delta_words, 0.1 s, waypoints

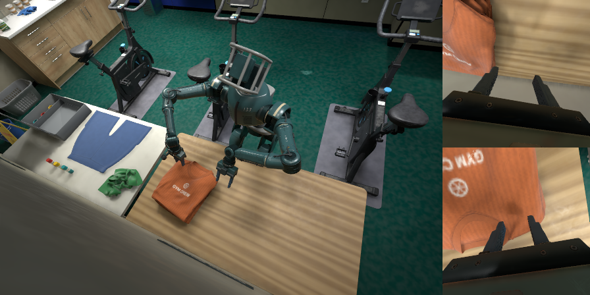R -420 1152 619, -8 99 -13, -82 0 57, 45. L -130 1096 443, -31 82 -48, 84 0 -55, 69. Base. Camera 2079, -11 85 52, 99 13 0

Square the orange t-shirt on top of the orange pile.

R right 3 down 4 near 2 tipaway 0 L near 1 B500499500
